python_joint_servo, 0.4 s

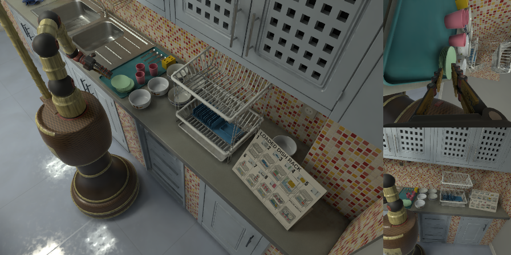R joints -59 11 70 75 131 -79 69, 385 188 79, 37 -82 -45, 19 -40 90, 24. Torso joints 269. Base. Camera -260 -1282 1424, 43 44 -79, 71 -70 0
arm.servo_j([-1.024, 0.195, 1.218, 1.301, 2.286, -1.371, 1.207])
arm.gripper.move(0.024)
torso.move(0.269)
base.move(0.000, 0.000, 0.000)

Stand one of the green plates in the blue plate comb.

arm.servo_j([-0.993, 0.205, 1.237, 1.307, 2.258, -1.333, 1.221])
